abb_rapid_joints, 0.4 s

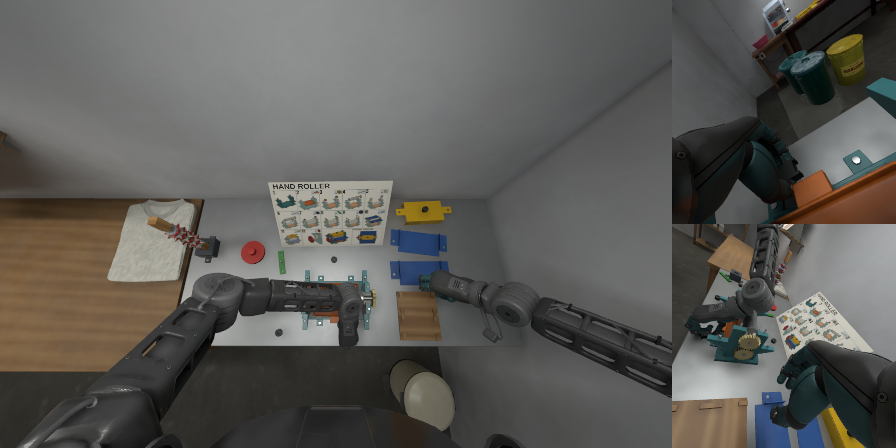R joints 70 92 -123 128 71 -14 -25, 276 -293 1005, 0 1 -100, 54 84 1, 33, tips 15 23 124, 24 70 125, 6 71 125, -10 41 66. L joints 39 8 -108 76 81 -66 -105, 147 -29 817, 0 0 -100, 100 6 0, 24, tips 15 -26 124, 24 -65 125, 6 -65 125, -10 -40 66. Torso joints 584. Base. Head 0 69. Camera 216 0 1722, 36 0 -93, 0 -100 0
T_ROB_R: MoveAbsJ [69.9,92.2,-122.7,128.1,71.1,-14.2,-25.0], vmax, fine, tool0;
T_ROB_R: g_MoveTo 32.7;
T_ROB_R: Set_thumb [14.8,23.0,124.1];
T_ROB_R: Set_index [23.8,70.3,125.2];
T_ROB_R: Set_middle [6.4,71.2,124.9];
T_ROB_R: Set_ring [-9.8,40.5,66.3];
T_ROB_L: MoveAbsJ [38.7,7.7,-108.0,76.2,80.8,-65.6,-104.8], vmax, fine, tool0;
T_ROB_L: g_MoveTo 23.8;
T_ROB_L: Set_thumb [14.6,-26.3,124.1];
T_ROB_L: Set_index [23.9,-65.0,125.3];
T_ROB_L: Set_middle [6.1,-65.2,125.0];
T_ROB_L: Set_ring [-10.1,-40.2,66.2];
Set_torso [584.4];
Set_base [0.0,0.0,0.0];
Set_head [0.0,68.8];

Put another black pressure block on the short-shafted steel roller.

T_ROB_R: Set_thumb [14.7,22.6,124.0];
T_ROB_R: Set_index [23.9,70.8,125.7];
T_ROB_R: Set_ring [-9.8,40.5,66.4];
T_ROB_L: g_MoveTo 7.3;
T_ROB_L: Set_thumb [15.4,-34.5,122.3];
T_ROB_L: Set_index [23.1,-60.4,124.6];
T_ROB_L: Set_middle [6.2,-61.5,124.3];
T_ROB_L: Set_ring [-10.1,-40.2,64.2];
